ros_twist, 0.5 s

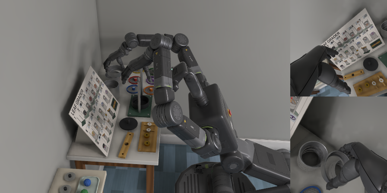R 658 -339 145, 0 0 -100, 100 0 0, 93, tips 16 -11 123, 21 96 125, 4 99 125, -13 95 122, -28 92 108. L 476 71 350, 0 0 -100, -100 0 0, 96, tips 15 12 123, 21 -106 124, 4 -106 125, -13 -107 122, -28 -104 102. Base. Camera 343 1272 1132, 7 -81 -59, -100 -8 0

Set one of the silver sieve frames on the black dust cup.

right_twist: {linear: {x: -0.105, y: 0.202, z: -0.001}, angular: {x: 0.00, y: 0.00, z: 0.00}}
right_gripper: {position: 0.078}
right_thumb: {thumb_x: -0.002, thumb_y: -0.002, thumb_z: 0.000}
right_index: {index_x: 0.000, index_y: 0.000, index_z: 0.000}
right_middle: {middle_x: 0.000, middle_y: 0.000, middle_z: 0.000}
right_ring: {ring_x: 0.000, ring_y: 0.000, ring_z: 0.000}
right_little: {little_x: 0.000, little_y: 0.000, little_z: 0.000}
left_twist: {linear: {x: 0.000, y: 0.000, z: 0.000}, angular: {x: 0.00, y: 0.00, z: 0.00}}
left_gripper: {position: 0.096}
left_thumb: {thumb_x: 0.000, thumb_y: 0.000, thumb_z: 0.000}
left_index: {index_x: 0.000, index_y: 0.000, index_z: 0.000}
left_middle: {middle_x: 0.000, middle_y: 0.000, middle_z: 0.000}
left_ring: {ring_x: 0.000, ring_y: 0.000, ring_z: 0.000}
left_little: {little_x: 0.000, little_y: 0.000, little_z: 0.000}
cmd_vel: {linear: {x: 0.000, y: 0.000}, angular: {z: 0.000}}
